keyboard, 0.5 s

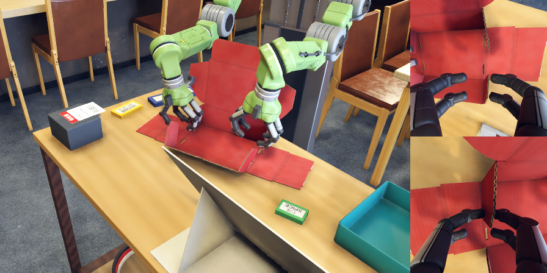R -39 645 1017, 22 98 2, 83 -18 -52, 0, tips 19 4 133, 18 18 134, -18 28 131, -18 -28 130. L 149 572 853, -10 98 18, 85 17 -49, 37, tips 18 26 130, 18 -27 131, -18 -27 131, -18 27 131. Base. Camera 672, 2 56 83, 100 -4 0

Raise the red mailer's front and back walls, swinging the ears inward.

R> f1 s1 L> d1 s2 x1
